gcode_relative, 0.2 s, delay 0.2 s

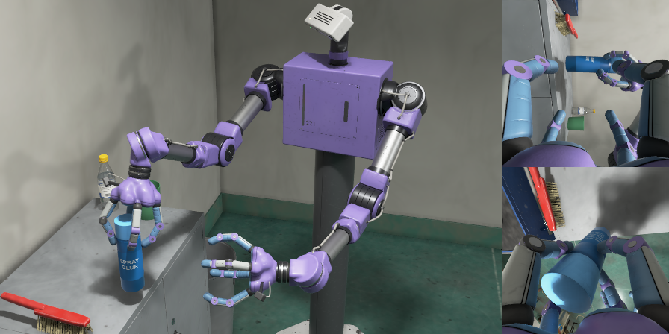R 853 -309 199, 36 -2 -93, -62 74 -26, 62, tips 0 -42 178, 41 0 178, 0 40 177, -41 1 177. L 785 -91 125, 34 -94 0, 67 24 71, 130, tips 0 75 179, 74 0 179, 0 -74 179, -74 0 179. Camera 1932 601 1089, -81 -40 -44, -44 90 -2

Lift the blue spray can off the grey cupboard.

T1 G91 G1 X-14.1 Y43.6 Z4.8 A-0.1 B0.0 C3.4 S47.1
T2 G91 G1 X0.0 Y-0.1 Z0.0 A0.0 B0.0 C0.0 S130.1
